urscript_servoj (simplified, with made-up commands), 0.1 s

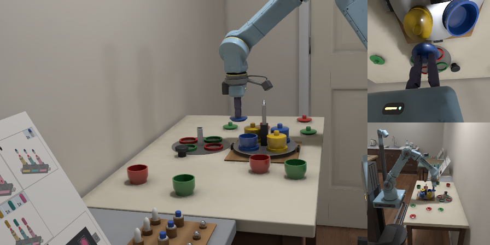R joints 7 26 7 105 -20 57 -18, 540 -14 971, 0 -1 -100, -9 100 -1, 14. Torso joints 489. Base. Camera 266 1329 1287, 31 -92 -24, -95 -30 -6
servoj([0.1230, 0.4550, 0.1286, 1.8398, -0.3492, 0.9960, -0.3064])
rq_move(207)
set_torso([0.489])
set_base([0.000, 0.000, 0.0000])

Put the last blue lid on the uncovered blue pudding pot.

servoj([0.0457, 0.4088, 0.1397, 1.9166, -0.3373, 0.9643, -0.2075])
rq_move(255)
